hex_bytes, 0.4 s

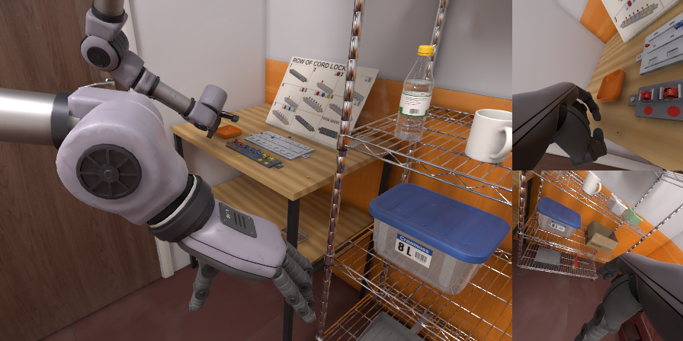R -13 303 278, 0 100 0, 98 0 17, 96, tips 15 -12 123, 26 105 124, 5 106 125, -16 106 122, -40 102 103. L -167 426 1124, -29 93 21, -8 20 -98, 4, tips 15 -33 108, 22 -60 110, 5 -43 74, -11 -40 66, -27 -38 59. Base. Camera 1273, 0 45 89, 100 1 0

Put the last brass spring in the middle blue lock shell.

800800800800800800000800800800800800800800800800800800800800800800806821867580A7F46AF62800800800800800800800800800800800800800800800800800800
